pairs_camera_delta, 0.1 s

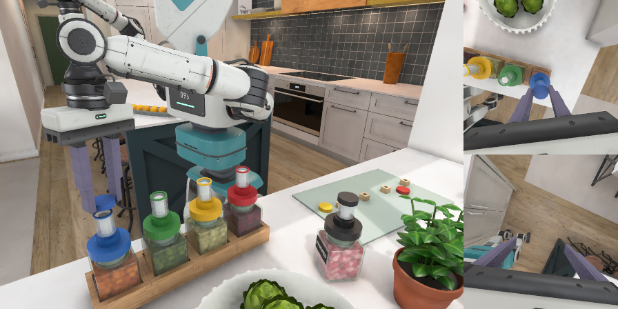R -569 -342 1045, 0 92 39, -71 -27 65, 128. L -230 79 493, -4 94 33, -53 26 -81, 41. Base. Camera 500, 0 -92 -39

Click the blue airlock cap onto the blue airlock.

R: position x=+0 y=+0 z=+0 | L: position x=-2 y=+10 z=+6 rotation rx=-0.7 ry=-0.5 rz=+1.0 grip=-10 | base forward=+0 left=+0 turn_left=+0.0
